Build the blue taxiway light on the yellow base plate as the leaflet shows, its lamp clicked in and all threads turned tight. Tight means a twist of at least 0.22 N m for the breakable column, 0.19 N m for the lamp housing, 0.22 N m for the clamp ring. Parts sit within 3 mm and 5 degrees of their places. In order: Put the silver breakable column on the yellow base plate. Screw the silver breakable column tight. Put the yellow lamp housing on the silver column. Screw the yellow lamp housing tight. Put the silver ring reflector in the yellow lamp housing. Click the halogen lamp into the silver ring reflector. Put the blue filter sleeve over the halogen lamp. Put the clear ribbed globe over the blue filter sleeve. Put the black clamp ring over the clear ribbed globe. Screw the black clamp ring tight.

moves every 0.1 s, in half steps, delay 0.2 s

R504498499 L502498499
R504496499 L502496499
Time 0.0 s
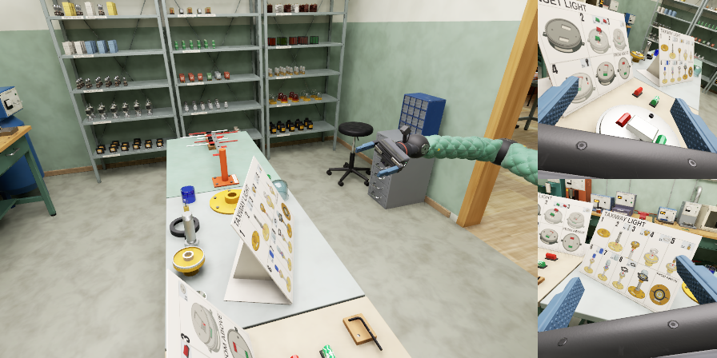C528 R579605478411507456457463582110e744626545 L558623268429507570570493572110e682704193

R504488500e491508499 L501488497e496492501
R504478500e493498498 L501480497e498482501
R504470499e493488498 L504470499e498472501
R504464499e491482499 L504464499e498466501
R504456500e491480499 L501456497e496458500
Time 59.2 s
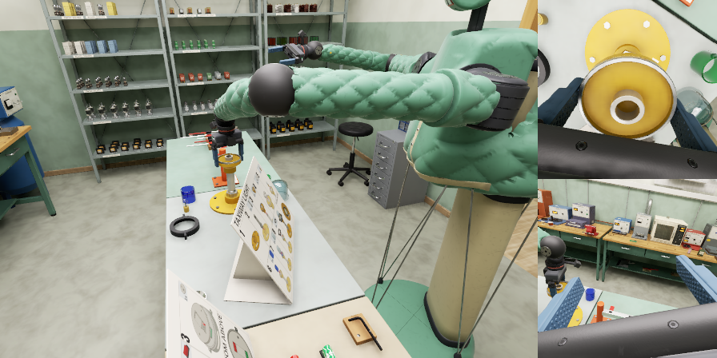C528 R503536626410507456457463582110e670555692 L456628529500600500589500545097e505534417

L502498499502610499500
L502498499502612499500
L502496499500610500500
L502498499500610500500e497516514
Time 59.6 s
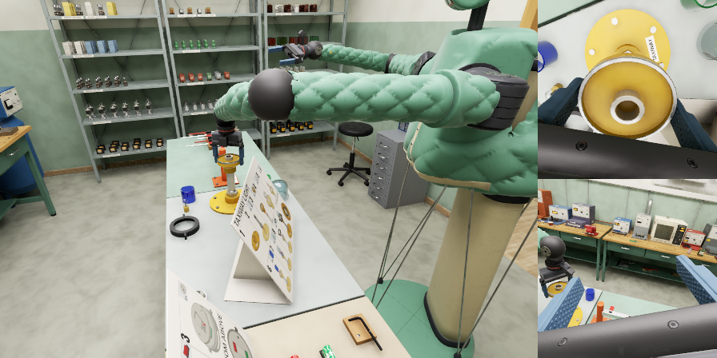C528 R503536626410507456457463582110e670555692 L456628529500600500593500464097e505536416

L502498499500612500500
L502498499500608500500
L502496499500608500500
L502498499500610500500e497516514
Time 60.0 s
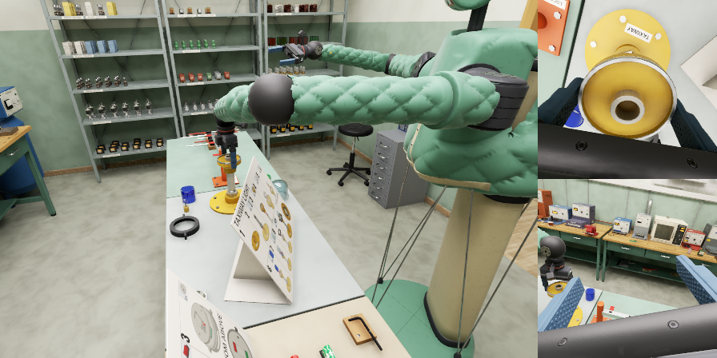C528 R503536626410507456457463582110e670555692 L456628529500600500536500407097e505538416

L502498499500608500500
L501498497500608500500
L501498497500604500510
L501496497500572500509
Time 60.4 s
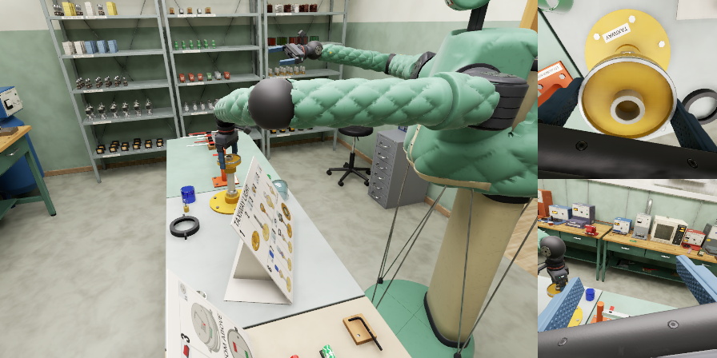C528 R503536626410507456457463582110e670555692 L456628529500600500457500410097e505540415

L501496497500534500500e497502519
L501496497500512500500
L504496498
hold
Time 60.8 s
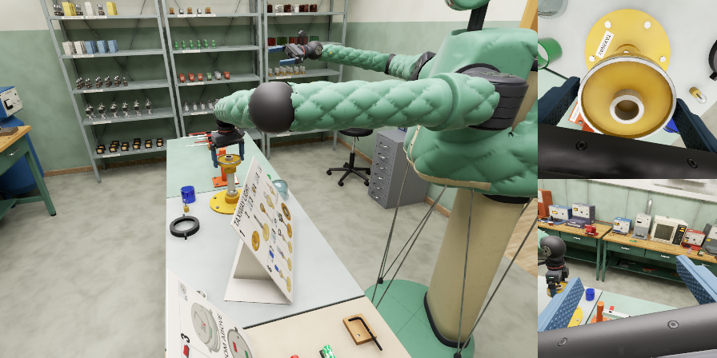C528 R503536626410507456457463582110e670555692 L456628529500600500416500445107e505541415

hold
hold
hold
L501498497500454500500
L501498497500408500500
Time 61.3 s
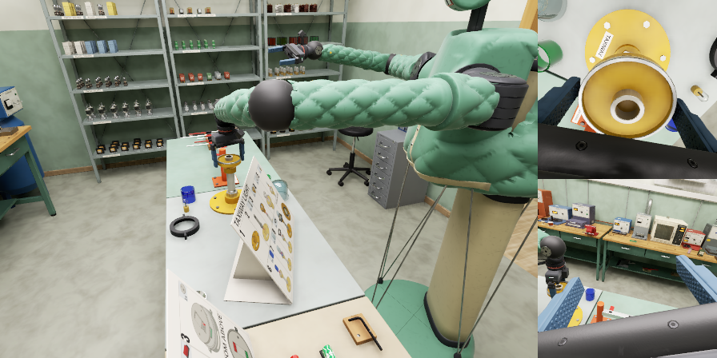C528 R503536626410507456457463582110e670555692 L456628529500600500416500446106e505541415

L502496499500392500500
L504496498500390500500
L503498497500388500500e497498519
L501498497500390500500
